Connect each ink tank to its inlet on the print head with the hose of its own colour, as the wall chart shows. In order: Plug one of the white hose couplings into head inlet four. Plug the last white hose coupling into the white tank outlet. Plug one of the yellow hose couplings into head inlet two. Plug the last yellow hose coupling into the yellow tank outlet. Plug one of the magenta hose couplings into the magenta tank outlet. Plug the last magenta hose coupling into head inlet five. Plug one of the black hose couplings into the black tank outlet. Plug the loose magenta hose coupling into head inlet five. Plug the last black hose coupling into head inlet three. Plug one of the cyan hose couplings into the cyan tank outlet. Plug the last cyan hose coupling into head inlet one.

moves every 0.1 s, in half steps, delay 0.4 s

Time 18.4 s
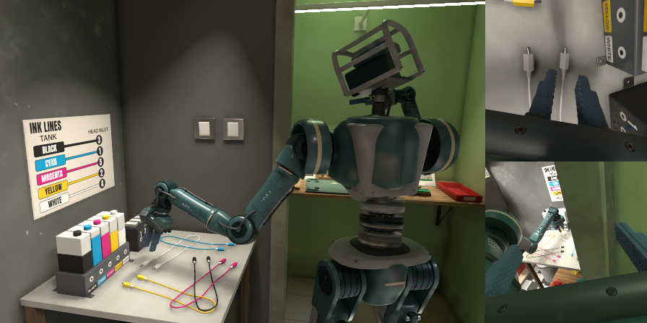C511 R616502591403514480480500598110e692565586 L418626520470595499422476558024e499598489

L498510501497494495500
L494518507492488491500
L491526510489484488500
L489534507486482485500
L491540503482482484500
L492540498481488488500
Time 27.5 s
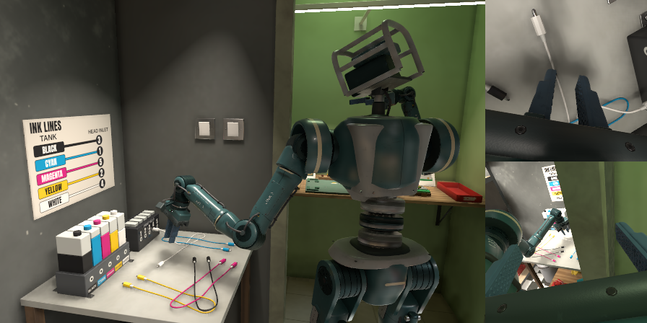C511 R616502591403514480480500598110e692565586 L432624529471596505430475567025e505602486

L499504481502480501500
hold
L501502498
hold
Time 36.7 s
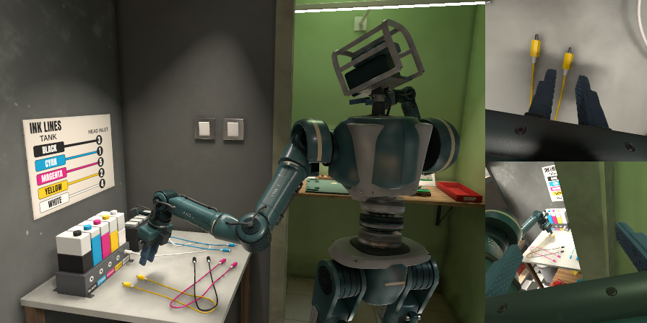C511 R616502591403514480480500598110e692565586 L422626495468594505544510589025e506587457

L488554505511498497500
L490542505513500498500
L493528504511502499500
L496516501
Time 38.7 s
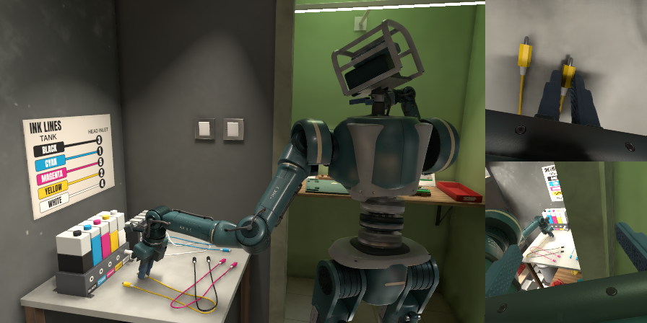C511 R616502591403514480480500598110e692565586 L419637495471595512543501590013e506590461

L492492604502490501500e456500550
L490502610506490500500
L490502610506490500500
L490502610506490500500
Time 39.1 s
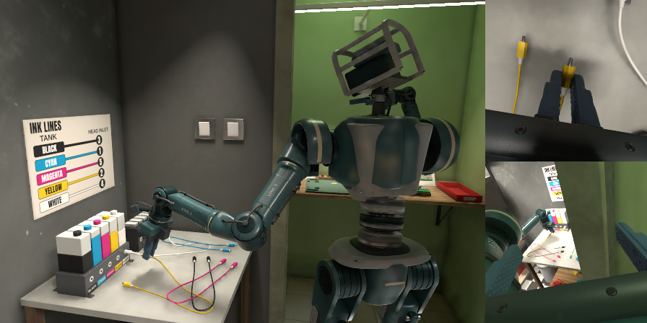C511 R616502591403514480480500598110e692565586 L422624506469595505538507592013e501587462

L490502610506490502500
L490502612506490502500
L490506610506490500500
L483518591506494500500
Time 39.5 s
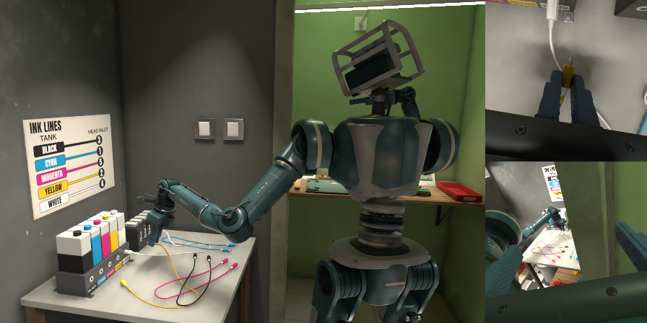C511 R616502591403514480480500598110e692564586 L420624526469595505531505595013e494588472

L478530567504496501500
L480532538
L485526514
L494516500
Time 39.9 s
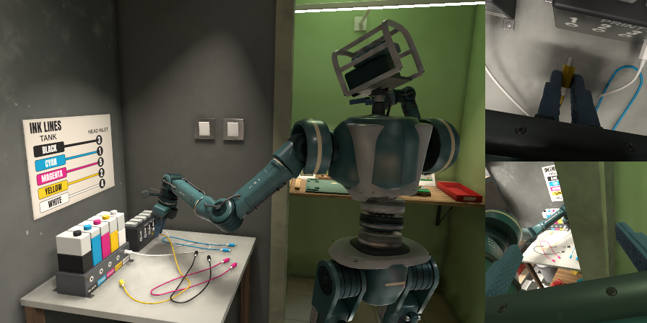C511 R616502591403514480480500598110e692565586 L417626551468595507523501597013e486586493

hold
hold
hold
L492500500501500496500
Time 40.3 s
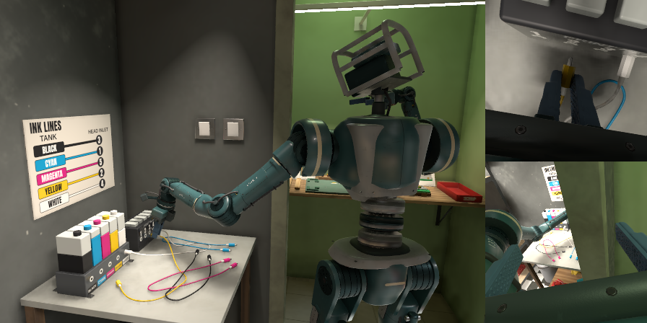C511 R616502591403514480480500598110e692565586 L413631556468594507522500598013e485586499

L485498500500498494500
L483496501
L485498502
L485500502
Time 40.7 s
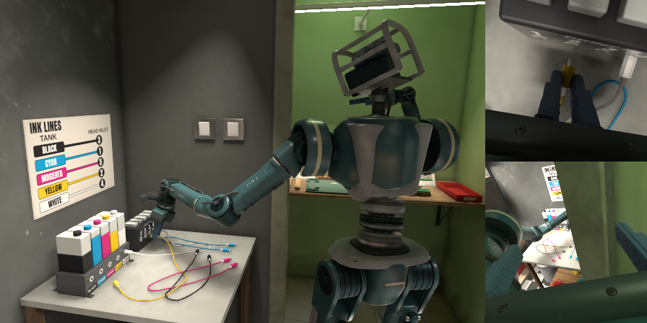C511 R616502591403514480480500598110e692565586 L413631555468595507522500598013e485586499

L484500504
L482500505
L479500506
L477500506
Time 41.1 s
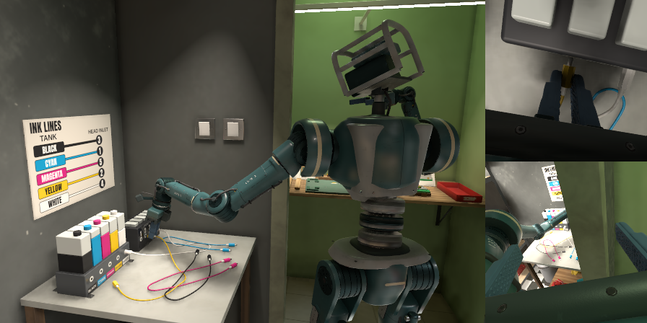C511 R616502591403514480480500598110e692565586 L410631556471595507521500598013e483583502

L475500507
L479500506
hold
L484500504
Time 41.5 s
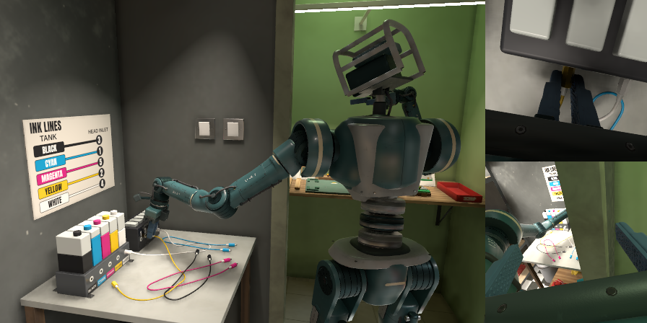C511 R617502591403514480480500598110e692565586 L408631556472596506521500598013e482582505

L491500503
L495500503
L499500502
hold
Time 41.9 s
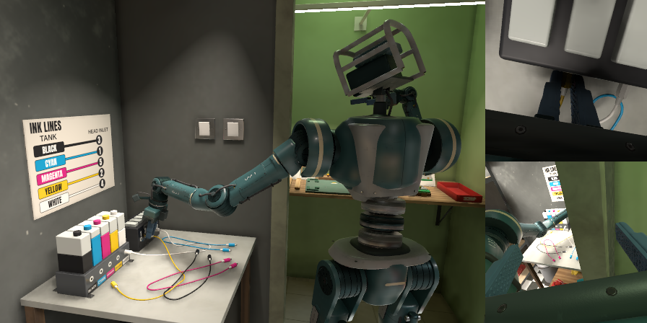C511 R617502591403514480480500598110e692565586 L408631556473596506521500598013e482581506

hold
hold
L499500502500502500511
hold
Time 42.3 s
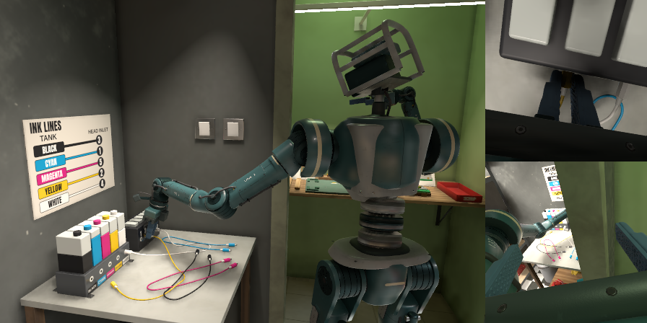C511 R616502591403514480480500598110e692565586 L408631556471595506521500598013e482582504

L500500500
hold
hold
hold
L505490497
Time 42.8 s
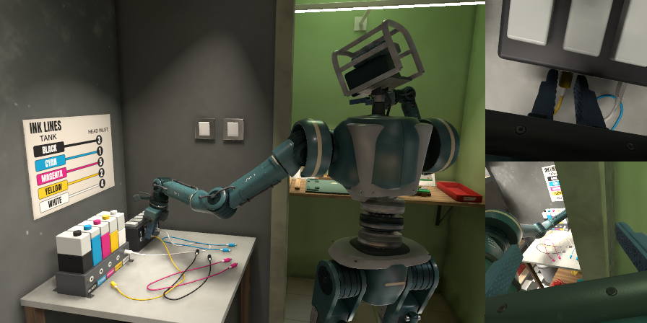C511 R616502591403514480480500598110e692565586 L408631556471595507522500598024e482582504

L511480493
L516468475499504502500
L516464455498510501500
L505474426493516502500
L495490405489522501500
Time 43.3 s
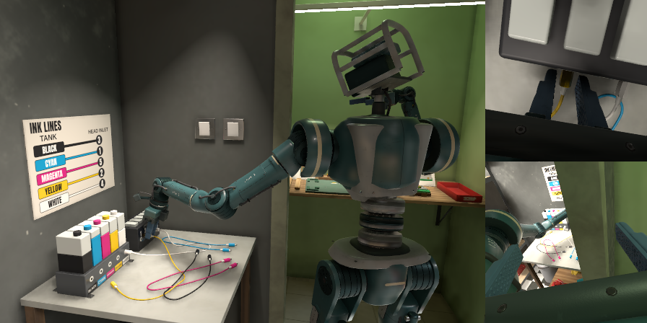C511 R616502591403514480480500598110e692565586 L408630556471595507522500598024e482582504

L489500397489524501500
L488500394489526503500
L489502397489526503500
L489500397489524501500
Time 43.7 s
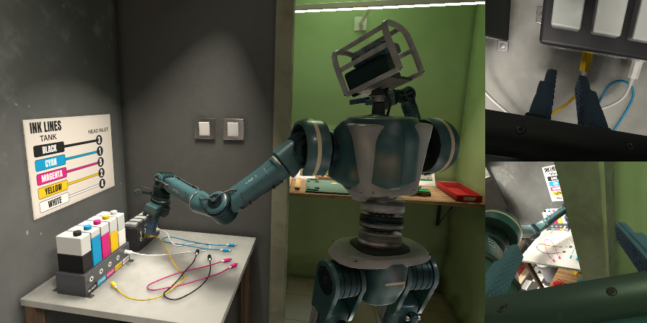C511 R616502591403514480480500598110e692565586 L411624544469595506531503595024e483582489

L488500394489524501500
L489502395489526503500
L489502397489526503500
L489504397489524503500
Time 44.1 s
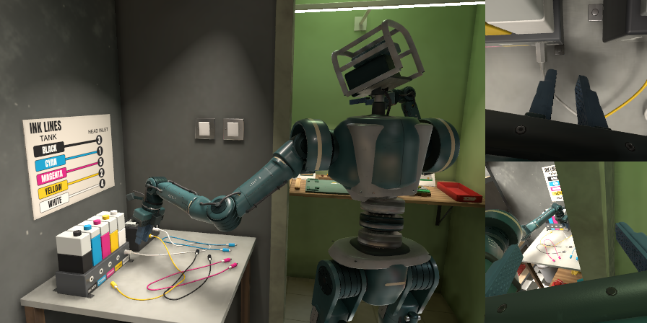C511 R616502591403514480480500598110e692565586 L408624522469595505548511587024e487581475

L490506407489522503500
L492512421489518501500
L495510446494512500500
L497508468496508501500
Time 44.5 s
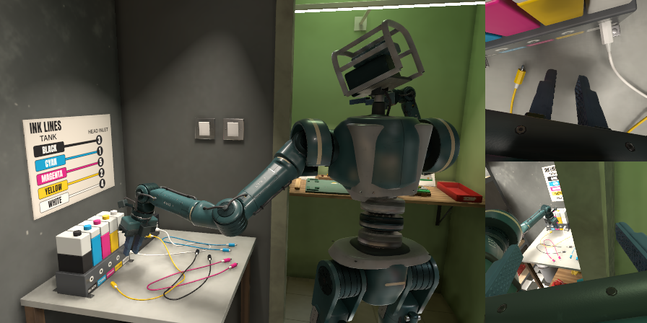C511 R616502591403514480480500598110e692565586 L406624500468595504564518575024e492579464

L498504485
hold
hold
hold
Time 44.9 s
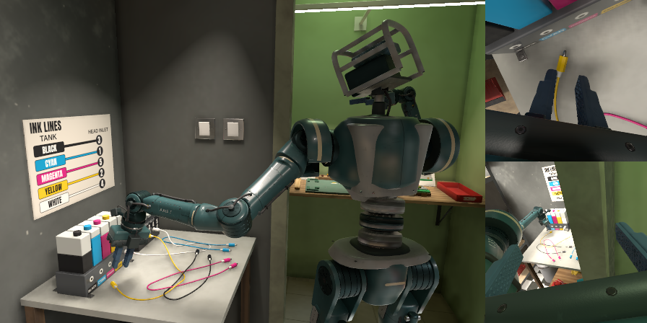C511 R616502591403514480480500598110e692565586 L404626486468595503572523566024e494578460

L498510499505500497500
L495520496512500495500
L489536495521500492500
L487550494526500489500
L487552500526500489500
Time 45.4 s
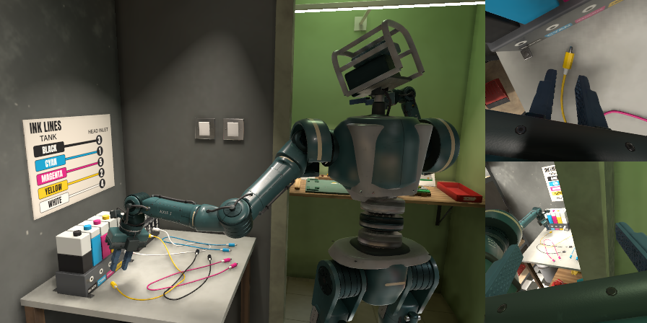C511 R616502591403514480480500598110e692565586 L404627485467595502573523565024e494578460

L489546507523502492500
L493532508514502496500
L496520505
L497508503
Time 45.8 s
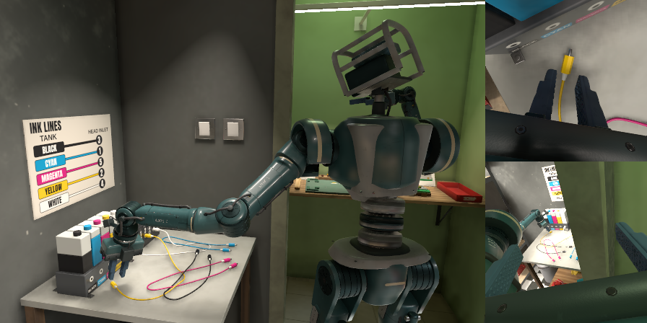C511 R616502591403514480480500598110e692565586 L402635484474595518574508567024e490579466

hold
hold
L498504499500500500476
hold
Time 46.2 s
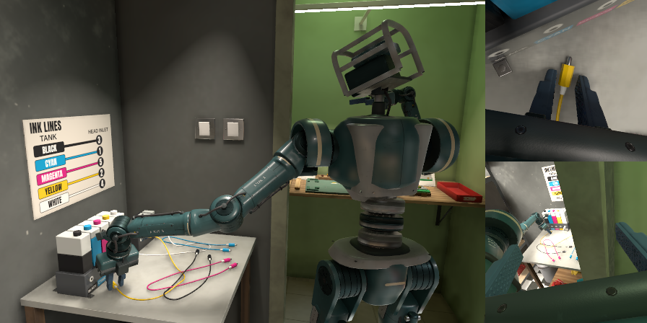C511 R616502591403514480480500598110e692565586 L400641485477594526575500567024e487579470

L498504499
hold
hold
hold
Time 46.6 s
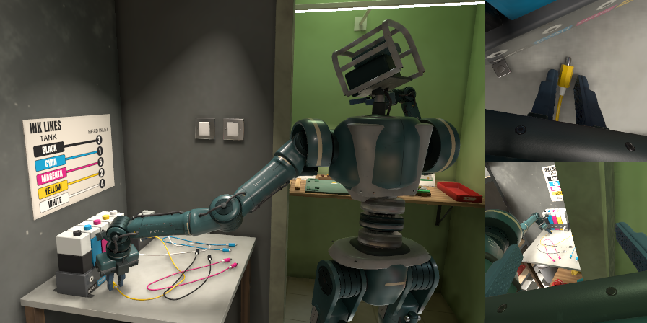C511 R616502591403514480480500598110e692565586 L400641485478594526575499566016e487578470

hold
L507496498496498501500
L518488495493498502500
L533474495489496503500
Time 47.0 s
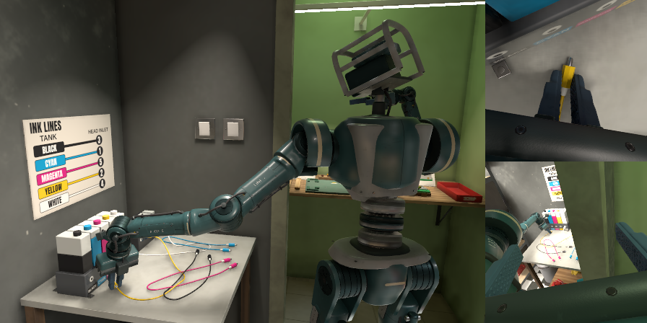C511 R616502591403514480480500598110e692565586 L400641485477594526575499566013e487578470

L541464502486488504500
L528468533491470503500
L507478569502454501500
L492486589508446500500
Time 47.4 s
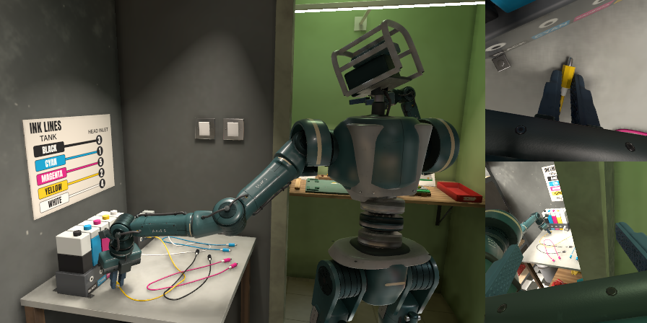C511 R616502591403514480480500598110e692565586 L403639485476594522574503567013e490580467

L490488591510446501500e483512543
L491488579510452501500
L492492562510462501500
L489498543508474502500
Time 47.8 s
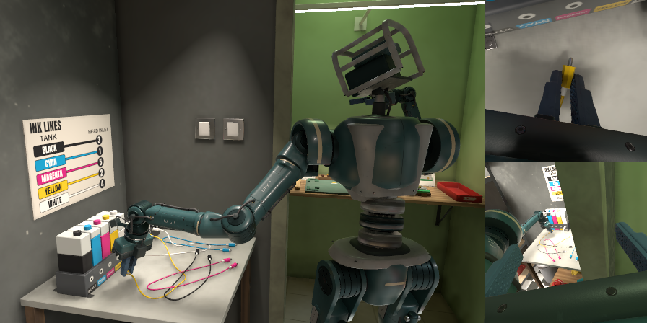C511 R616502591403514480480500598110e692565586 L407633494471595512555507583013e496584463

L489502524504486501500
L493502510
L497500503
hold
